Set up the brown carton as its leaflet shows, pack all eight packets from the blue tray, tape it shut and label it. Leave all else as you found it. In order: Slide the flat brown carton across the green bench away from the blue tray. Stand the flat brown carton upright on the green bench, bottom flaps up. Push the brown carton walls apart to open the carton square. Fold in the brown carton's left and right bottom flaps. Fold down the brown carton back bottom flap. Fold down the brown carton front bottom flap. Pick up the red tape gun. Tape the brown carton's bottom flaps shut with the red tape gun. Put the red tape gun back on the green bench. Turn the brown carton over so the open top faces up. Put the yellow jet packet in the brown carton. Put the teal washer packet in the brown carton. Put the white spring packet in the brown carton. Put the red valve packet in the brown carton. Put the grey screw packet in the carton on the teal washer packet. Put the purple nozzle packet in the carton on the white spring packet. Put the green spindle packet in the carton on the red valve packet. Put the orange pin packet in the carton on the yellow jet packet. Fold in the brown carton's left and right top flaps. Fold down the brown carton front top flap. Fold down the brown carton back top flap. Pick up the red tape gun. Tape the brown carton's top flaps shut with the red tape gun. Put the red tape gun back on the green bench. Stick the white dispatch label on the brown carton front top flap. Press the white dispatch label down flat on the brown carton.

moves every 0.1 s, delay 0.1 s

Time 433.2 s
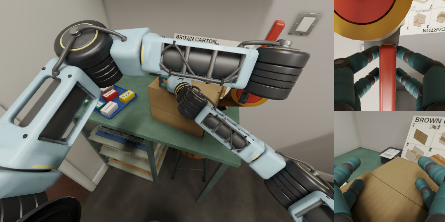C545 R503573378477511597597501523077t518453631i519547631m481548631r481452631e571586275 L560546346542533585413488548015t518513630i519482631m481483631r481514631e463527315 E518546

L495495502504500508500t500471484m500544466r500456464
L494490502502499504500
L492483503500499501500m500542468
Rr500501500 L490478504500499499500
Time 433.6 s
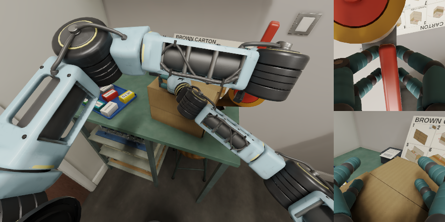C545 R503573378477511597597501523077t518453631i519547631m481547631r481451631e570586276 L559545347540534585414481547015t519513631i519482630m481486630r481517631e462526315 E518546

L486474506499500496500
L481472509497500493500
Rr500501500 L476472512495500490500
Rr500502500 L472472514493500487500
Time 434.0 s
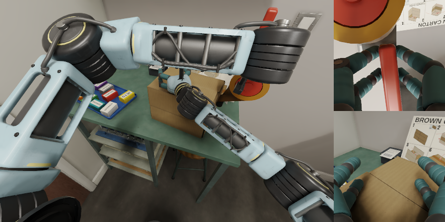C545 R503573378477511597597501523077t518453631i519547631m481547631r481452631e570586276 L556537349542534584413490548015t519513631i519482630m481486630r481517631e456525316 E518546

L468476517492500484500
L463480519490500480500e456508507
Rm500503500r500502500 L458486522489500479500
L456492523488500478500
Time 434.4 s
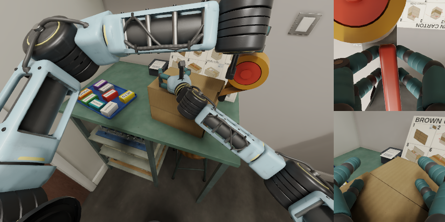C545 R503573378477511597597501523077t518453631i519547631m481548631r481452631e570586276 L546530354549534580413514548015t519513631i519482630m481485630r481516631e442527319 E518546

Rr500502500 L457498522490500481500t499471483m500542469r500454463
L460500521492499485500
Rm500502500 L463502519495499491500
Rm500501500 L467502517497500495500
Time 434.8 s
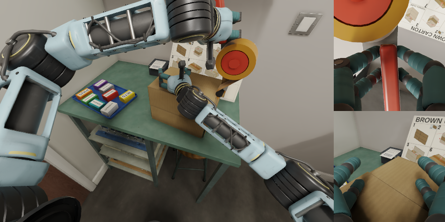C545 R503573378477511597597500523077t518453631i519547631m481548631r481453631e571586275 L533529361556532576419537545015t519514631i519483630m481485630r481516631e428534319 E518546

L471502515499500497500
L474501514
L480501511
Rm500500499 L488500506501499501500
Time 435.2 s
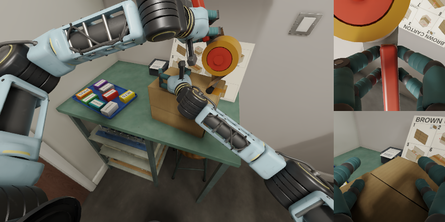C545 R503573378477511597597500523077t518453631i519547631m481548631r481453631e571586276 L524530366558531576420541544015t519514631i519483630m481485630r481516631e419538318 E518546

Rm500500499 L495500502
Rm500499500
L501500499500500501500
Lt500470482i500545465r500454462
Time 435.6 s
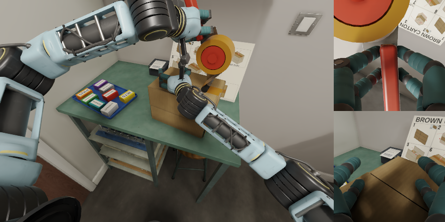C545 R503573378477511597597500523077t518453631i519547631m481548631r481453631e571586276 L521530368557531576420541543015t519514631i519483630m481485630r481516631e418538317 E518546

hold
hold
R500497494
R496493486
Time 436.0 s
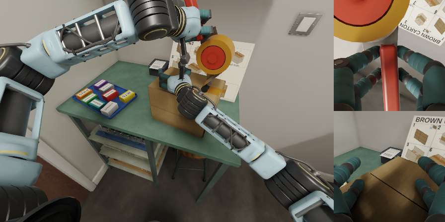C545 R503573378477512597597500523077t518453631i519547631m481547631r481453631e571586275 L521530368557531576420541543015t519514631i519483630m481485630r481516631e418538317 E518546

R490490470 L500500499
R483491455e502509494
R480497450r500499500e501513492
R482504453e500513491
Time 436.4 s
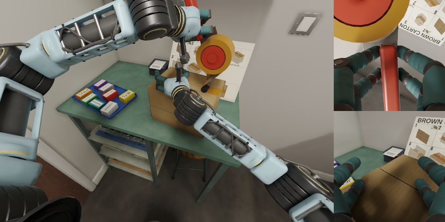C545 R498570366477512597597500523077t518453631i519547631m481547631r481454631e572588274 L521530368557531576420541543015t519514631i519483630m481485630r481516631e418538317 E518546

R488508468 L501500499
R494509483 L499500500
L491501504
L480501510500500499500
